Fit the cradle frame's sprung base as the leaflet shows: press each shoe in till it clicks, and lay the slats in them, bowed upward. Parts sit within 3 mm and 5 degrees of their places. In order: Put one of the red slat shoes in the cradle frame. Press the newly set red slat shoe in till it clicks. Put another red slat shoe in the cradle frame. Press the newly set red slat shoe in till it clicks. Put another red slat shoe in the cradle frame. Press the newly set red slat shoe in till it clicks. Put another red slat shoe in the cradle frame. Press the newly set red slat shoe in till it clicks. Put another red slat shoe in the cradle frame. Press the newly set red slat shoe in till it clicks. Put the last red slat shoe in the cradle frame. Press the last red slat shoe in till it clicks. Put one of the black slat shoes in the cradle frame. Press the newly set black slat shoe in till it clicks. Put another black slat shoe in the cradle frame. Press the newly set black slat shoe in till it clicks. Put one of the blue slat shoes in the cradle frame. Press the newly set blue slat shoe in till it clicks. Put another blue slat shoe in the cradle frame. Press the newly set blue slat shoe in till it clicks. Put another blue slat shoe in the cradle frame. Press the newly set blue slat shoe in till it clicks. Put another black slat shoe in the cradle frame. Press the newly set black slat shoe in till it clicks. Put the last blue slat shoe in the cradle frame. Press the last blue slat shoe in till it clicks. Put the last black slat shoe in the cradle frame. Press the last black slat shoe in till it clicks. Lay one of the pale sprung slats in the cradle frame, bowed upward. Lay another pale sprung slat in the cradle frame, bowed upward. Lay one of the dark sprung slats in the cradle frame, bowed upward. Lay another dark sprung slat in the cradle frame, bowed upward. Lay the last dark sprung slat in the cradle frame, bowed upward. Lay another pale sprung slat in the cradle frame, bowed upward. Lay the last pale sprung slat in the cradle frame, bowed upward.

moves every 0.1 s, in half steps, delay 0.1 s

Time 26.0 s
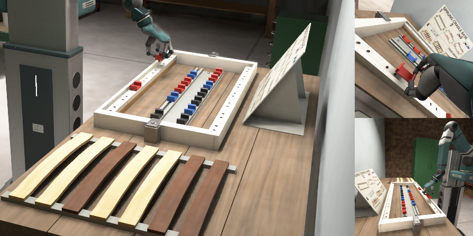C523 R490642710498600499596502473012t518528607i518564609m506545563e454501716

B434500500
B438500500
B445500500
B454500501
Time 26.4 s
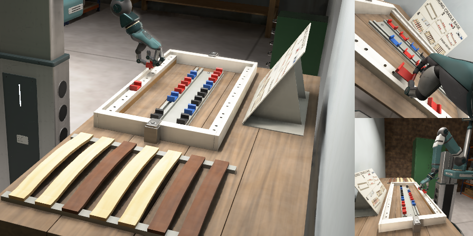C523 R483642685498600500596502473012t518528607i518564609m506545563e446501692

B465500501
B479500500
hold
hold
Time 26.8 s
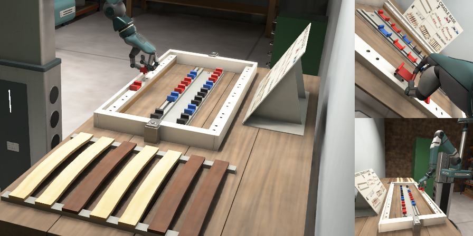C523 R480642675498600500596502473012t518528607i518564609m506545563e444501683

hold
hold
hold
hold
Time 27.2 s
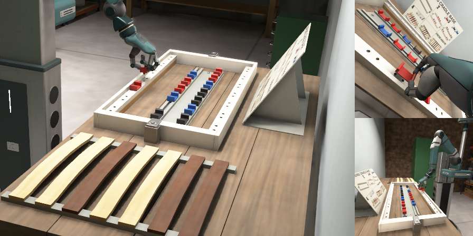C523 R480642676498600499596502473012t518528607i518564609m506545563e444501683

hold
hold
R500500500
hold
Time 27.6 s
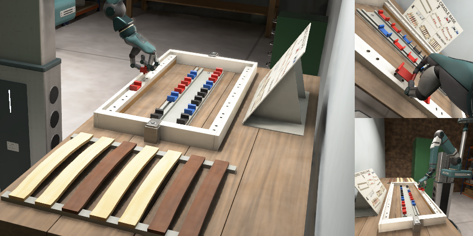C523 R480642676498600499596502473012t518528607i518564609m506545563e444501683

R500510500
R502524501500498500500
R503530499
R503526499
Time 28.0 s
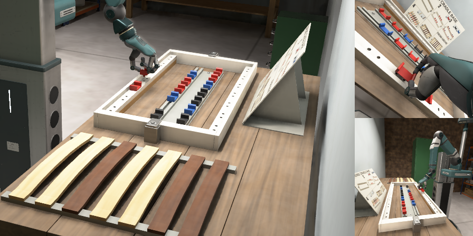C523 R480646676498600499597502474012t518528607i518564609m506545563e447505682

R500520500
R498516499
R500510500
R500504500
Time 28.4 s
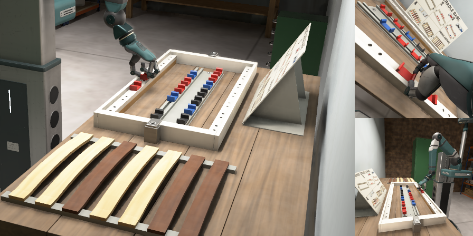C523 R480649676498600499597502474012t518528606i518564609m506545563e449508681

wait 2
R500502500500500500500t500503499i501493497
Rt500501500i500498499
Rt500499500i500501500
Rt500496501i500503500
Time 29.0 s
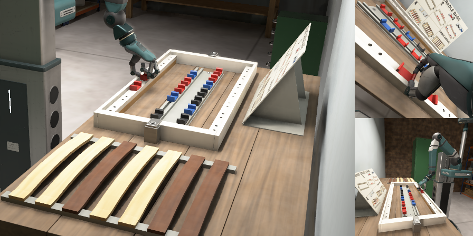C523 R480649676498600499597502474012t518528606i518565609m506545563e449508681

Rt499494501i499506500m500500501
Rt499491502i499508499m500499505
Rt499491502i499505499m500500506
Rt499493500i499502499m500500506
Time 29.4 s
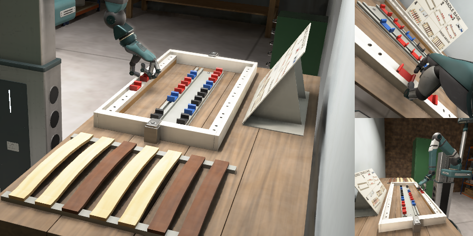C523 R480649676498600499597502474022t517521607i517573608m506544567e449508681

R497500501t499495500m500500506
R496488505m500499505
R492476512501498498500t500498500i500499500
R480482528501496498500t500503500
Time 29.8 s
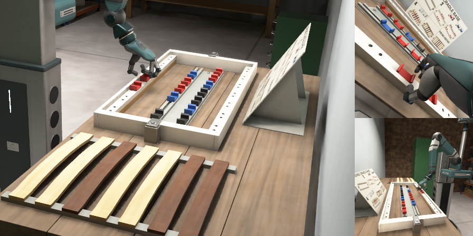C523 R480647677498600499597501474026t516517607i517573608m506543573e448506682

R472500540502494496500t501504500m500500501
R481522531t501504500
R493534514
R498536504
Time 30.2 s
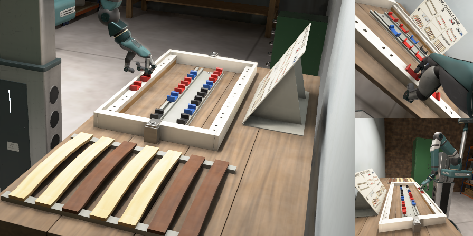C523 R476650682500600500597500477022t517521607i517572608m506543574e451509684

R499530502t500501500
R499526502
R496530503
R496528503i499503504
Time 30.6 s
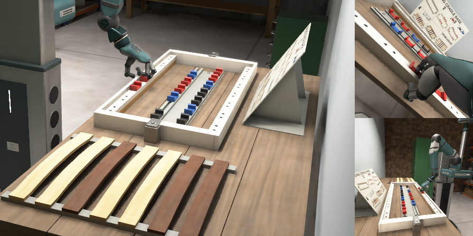C523 R476653682502600500597498476020t517522607i517570603m506543574e454513684

hold
Ri499504507
Ri499505508
Ri498505509
Ri498506509
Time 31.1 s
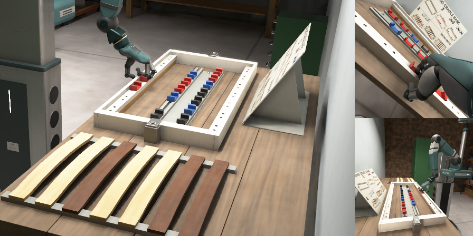C523 R476653682504600500597496476020t517522607i517570604m506543574e454514684

R496522505t500499500i498507509
R496508505
R499490502i498508509
R514468493497498505500i498508508
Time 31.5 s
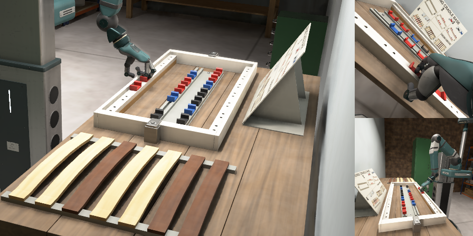C523 R476652683502600501597498476021t517521607i516571609m506543574e453512684

R535452483497500501500
R561462469499502497500i500500499
R582486462499504493500i501495495
R595506459499506493500i502495494
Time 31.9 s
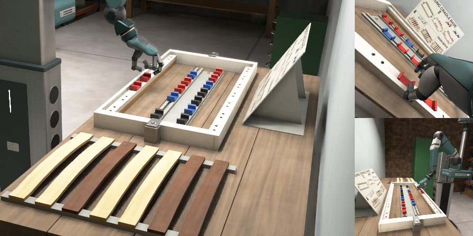C523 R487645678504600499597496475024t517521607i516576612m506543574e448506684

R596512457498504495500i501497496
R589516456499504497500
R579518460499504497500
R561514469
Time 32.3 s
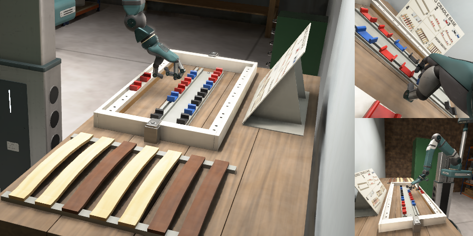C523 R506648669506600499596494472022t517521607i517573608m506543574e453512681

R541508479
R520504490
hold
hold
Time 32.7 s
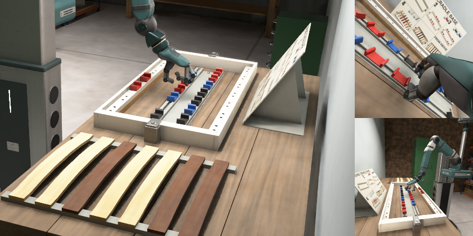C523 R512650667507600498596493472022t517521607i517573608m506543574e454515680

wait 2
R498502499
R498512499
R498524499
R500530500
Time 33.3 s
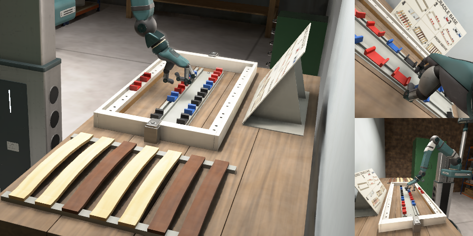C523 R511651666507600498596493472022t517521607i517573608m506543574e455517679

R500528500t500503500i501495500
R500518500
R500510500t500504500i500495500
Rt500503500i500495500
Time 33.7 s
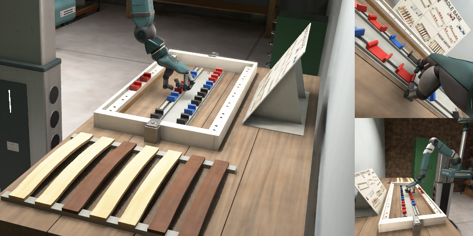C523 R512656666507600498596493472018t517523607i517569608m506543574e457521679

Ri500495500
Rt501502500i501495500
Ri500497500
Rt500501499i500498499m500500499
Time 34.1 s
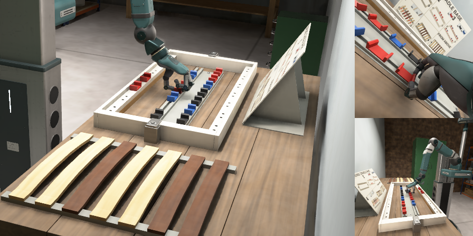C523 R512656666507600498596493472013t517526607i518564608m506543574e457521679

Rt500504498i501496497m500500497
R500498500t500506497i501494496
R500484500i501494497m500500497
R501468498t500507497i501492497m500500497
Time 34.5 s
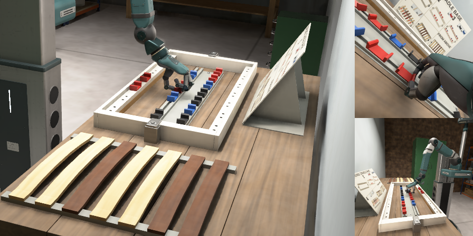C523 R512656666507600498596493472012t517527606i518564607m506543572e457520679

R511448496m500500497
R526438492m500500497
R554452484501500503500t500506497m500500497
R583474475
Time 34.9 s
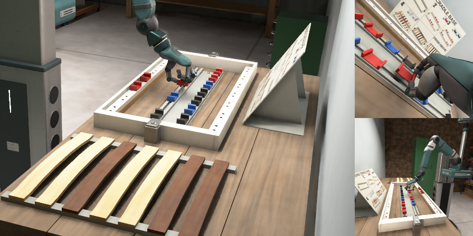C523 R515645665507600498596493472011t517528607i518564608m506543568e453513680

R598490471m500500497
R600494470499498502500
R600496470499498502500
R599496469m500501498
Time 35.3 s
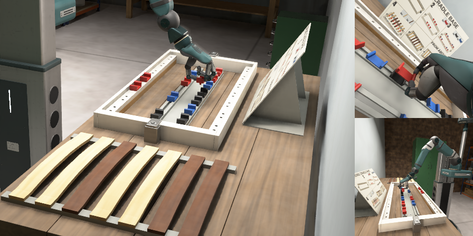C523 R535643660504600498596495472011t517528607i518564608m506543565e457520679

R596496470500500500500
R588496473500500500500
R569496480
R546496486
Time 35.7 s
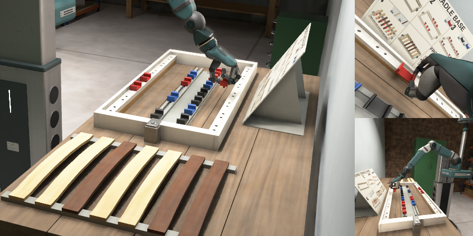C523 R554643654503600498596497472012t517528607i518564608m506544563e462532677

R523498493
R508500497500500500500
hold
hold
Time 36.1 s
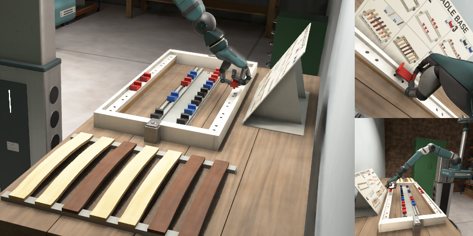C523 R558642653503600498596497472012t517528607i518564608m506544563e463534677

hold
hold
R498514499498498499500
R498528499
R500532500
